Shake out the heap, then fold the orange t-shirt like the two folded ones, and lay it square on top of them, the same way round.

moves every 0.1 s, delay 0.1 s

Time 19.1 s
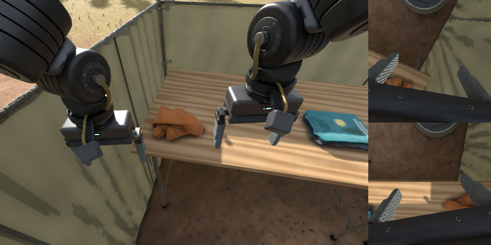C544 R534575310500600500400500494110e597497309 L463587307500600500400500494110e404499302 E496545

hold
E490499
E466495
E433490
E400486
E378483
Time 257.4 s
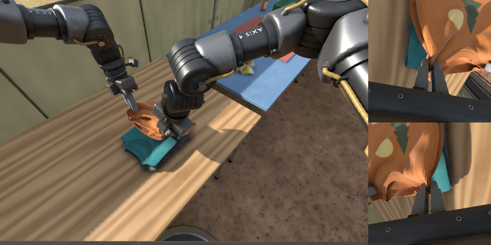C552 R486622333473594521571534438006e560532329 L456622359524594476571466438007e408530325 E500552

R493509491502501500500 L493509492
R493509493 L493509493500500499500
R493509493501500500500e487503499 L494510493501500498500
R494510493501500500500 L493510493
R494510493502500500500 L493510493500500498500
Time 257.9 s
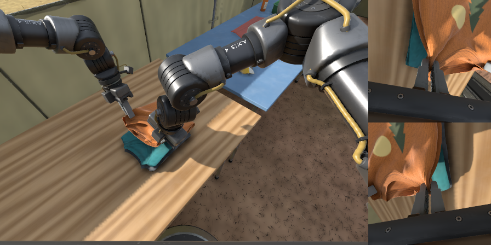C552 R482627330473594523570535438006e553535329 L452628355527593477570464438007e401534324 E500552

R494510493 L494510494
R495510494501501501500 L495511494500500499500
R495511494502501501500 L495511494500500499500
R495512494 L495511494500499498500
R495512494502500500500 L495511494
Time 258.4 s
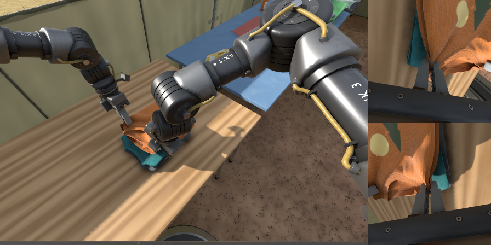C552 R479633326473593526570538439006e548540329 L449633352529593477570463439007e396538322 E500552

R495512495 L495512494500500498500
R496512495501500500500 L495512495
R497510496501500500500 L496511496
R498508497501500500500 L498508497500500499500
L499504498
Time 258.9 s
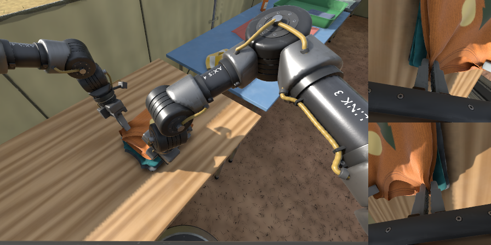C552 R477638324473592528570539440006e545544329 L447639350531592477569461439007e393541321 E500552

hold
hold
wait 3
R499502498 L499502499
R498504497 L498504498
R497507496501500501500 L496506497
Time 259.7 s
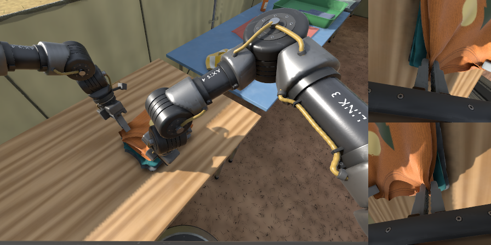C552 R477639324473592528570539440006e544545329 L447639350532592477569461439007e393542321 E500552

R497508496 L496507497499500499500
R497509496501500501500 L496509497
R498509497 L497510497499500499500
R499509498501500501500 L498510498
R500509499 L499510499
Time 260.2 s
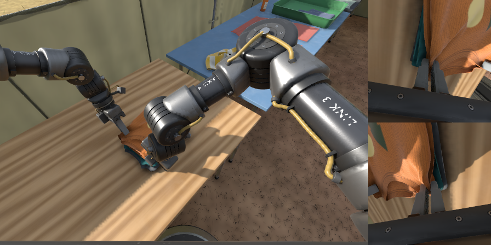C552 R476643322472591529569541440006e542549329 L445643348533591476568459439007e391545321 E500552

R500509499501500501500 L499509499499500499500
R500509500 L499509499
hold
R500507501
hold
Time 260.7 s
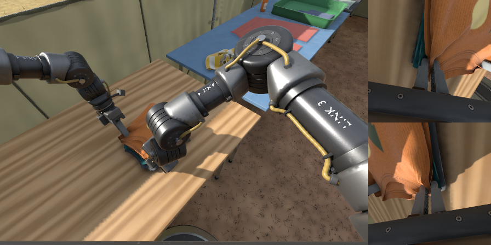C552 R475646322470590532568544441006e541552329 L445646349535590475568457440007e391547322 E500552

hold
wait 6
R500502501 L499502500500501501490
R500498501e497492499 L499498500
R500498501e498493499 L500499499500500501500
R500499500499500499511 L499500499500500501512
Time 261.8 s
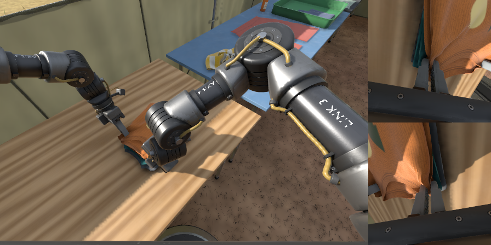C552 R475645322470590531568543441006e541551329 L445645348534590474567457440006e391547321 E500552

R502499499 L499500500
R502498499500500500524 L498498502500500500524
R503497498 L497496503
R504496497 L496495503
L497497502
